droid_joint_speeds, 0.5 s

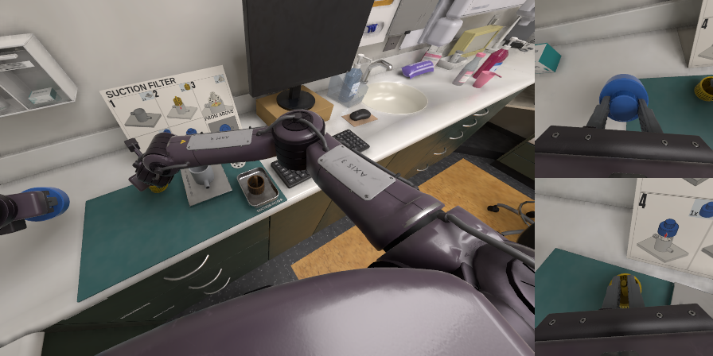R joints 86 -10 -100 65 -38 -28 -61, 598 254 76, 61 44 -66, 58 -81 0, 11. L joints 121 94 -107 129 -79 -32 125, 472 439 183, 63 33 -71, 19 -94 -27, 43. Torso joints 709. Base. Camera 127 -17 548, 59 -17 -79, -28 -96 0

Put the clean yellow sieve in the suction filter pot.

[0.08, 0.03, 0.09, 0.07, -0.12, 0.01, 0.04, 1.00, 0.00, 0.00, 0.00, 0.00, 0.00, 0.00, 0.00, 0.70, 0.000, 0.000, 0.000, 0.000]
